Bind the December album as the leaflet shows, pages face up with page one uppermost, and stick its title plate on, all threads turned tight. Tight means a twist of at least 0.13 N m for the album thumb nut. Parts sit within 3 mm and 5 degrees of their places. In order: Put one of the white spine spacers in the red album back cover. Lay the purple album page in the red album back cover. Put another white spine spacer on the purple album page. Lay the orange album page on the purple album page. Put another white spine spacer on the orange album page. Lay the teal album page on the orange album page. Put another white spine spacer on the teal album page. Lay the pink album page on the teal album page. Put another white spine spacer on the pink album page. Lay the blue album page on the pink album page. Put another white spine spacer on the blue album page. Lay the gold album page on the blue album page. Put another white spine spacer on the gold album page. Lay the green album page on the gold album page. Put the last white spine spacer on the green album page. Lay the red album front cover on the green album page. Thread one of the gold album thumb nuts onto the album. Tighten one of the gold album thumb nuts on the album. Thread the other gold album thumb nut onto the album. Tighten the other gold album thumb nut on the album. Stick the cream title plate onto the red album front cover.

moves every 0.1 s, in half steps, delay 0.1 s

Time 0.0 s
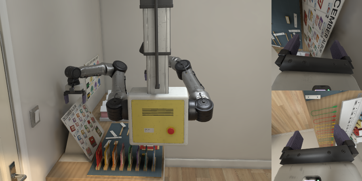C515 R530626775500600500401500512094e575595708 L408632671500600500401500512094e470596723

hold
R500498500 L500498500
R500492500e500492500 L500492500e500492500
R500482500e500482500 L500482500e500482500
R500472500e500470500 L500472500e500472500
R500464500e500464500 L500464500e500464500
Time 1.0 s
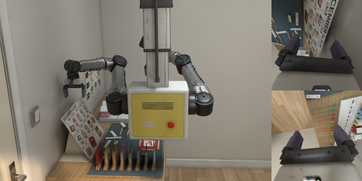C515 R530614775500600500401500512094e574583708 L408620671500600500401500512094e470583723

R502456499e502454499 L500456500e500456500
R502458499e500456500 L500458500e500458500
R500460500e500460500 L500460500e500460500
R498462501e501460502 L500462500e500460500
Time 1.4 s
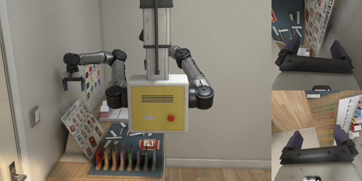C515 R530605775500600500401500512094e574574707 L408610671500600500401500512094e470574723

R500460500e501458502 L500460500e500458500
R500458500e500456500 L500458500e500458500
R500456500e500456500 L500456500e500456500
R500454500e498456501 L500454500e500454500
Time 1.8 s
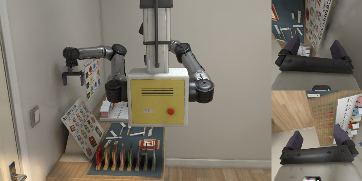C515 R530596775500600500401500512094e574565708 L408602671500600500401500512094e470565723

R500454500e500456500 L500456500e500456500
R500458500e500456500 L500458500e500458500
R500458500e500456500 L500456500e500458500
R500458500e500458500 L500456500e500456500
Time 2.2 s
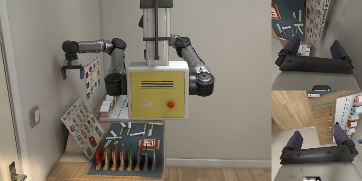C515 R530587775500600500401500512094e574556708 L408593671500600500401500512094e470556723

R500456500e500458500 L500456500e500456500
R500458500e500458500 L500460500e500458500
R500458500e500458500 L500458500e500458500
R500458500e500458500 L500458500e500458500
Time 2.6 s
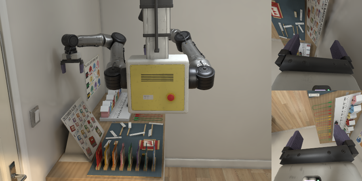C515 R530578775500600500401500512094e574548708 L408584671500600500401500512094e470547723

R500458500e500458500 L500458500e500458500
R500460500e500458500 L500460500e500458500
R500458500e500458500 L500458500e500458500
R500458500e500458500 L500458500e500458500
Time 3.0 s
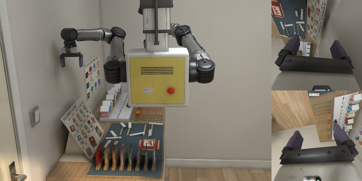C515 R530570775500600500401500512094e574539708 L408575671500600500401500512094e470539723

R500458500e501458502 L500458500e500460500
R500460500e501458502 L500460500e498460501
R500462500e503458501 L500462500e498460501
R500466500e506458501 L500466500e499460503
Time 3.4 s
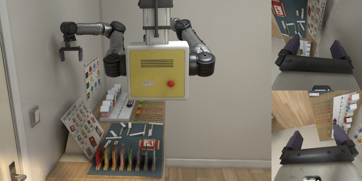C515 R530561775500600500401500512094e574530708 L408566671500600500401500512094e470530723

R500474500e506466501 L500474500e499468503
R500482500e503478501 L500482500e500478500
R500492500e500492500
hold
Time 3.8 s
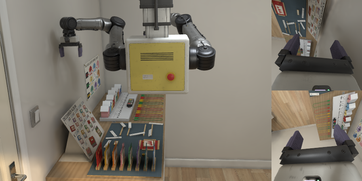C515 R530556775500600500401500512094e575525708 L408562671500600500401500512094e470525723

hold
R488512503498506511460 L518482498
R475528506495514527460 L537466495497500499500
R459550510492526543460 L563450491
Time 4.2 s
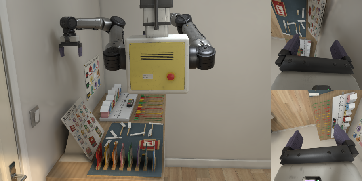C515 R528558775495600499401495515094e576527709 L410559671500600500401500513094e473524723

R448562511488536555500 L581442487496500498500
R441564511480544562460 L591442483496500498500
R444554512475550565460 L585450482e580484478
R448542511470554564467 L566464484e563488479
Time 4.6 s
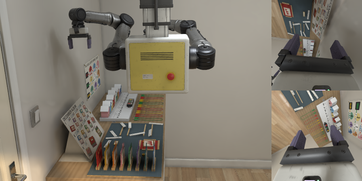C515 R518570777457590495417463542067e585540713 L426548668500600497401501513094e489521719

R458534512466554562500 L543478489499498498500e541492486
R467526516462554560500 L523490495e517498494
R477520517458554557500 L508496497
R487516520453554553500
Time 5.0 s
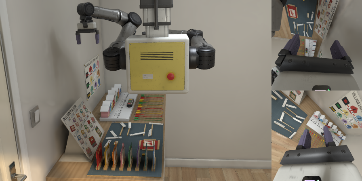C515 R509576780422563500460451578038e596554715 L434544666501600497401501512094e495520717

R496516524452554552500
R508518528448554549500
R518520529447552547500
R525522529446550546500e540548492
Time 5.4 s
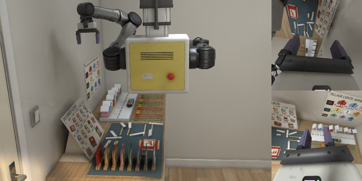C515 R509580785408535516508478597038e605566714 L434544666501600497401501512094e494520717

R531528530445550544500e541546486
R540536529442550543500e539540487
R544540529442548543500
R552548526441548542500
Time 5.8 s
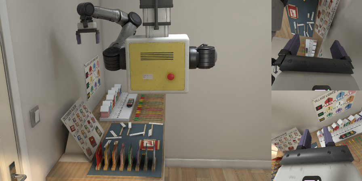C515 R516586791409516539542525587038e613574711 L434544666501600497401501512094e494520717

R555554524440548540500
R562562520439548538500
R565570513439548538500
R570580506439548538500
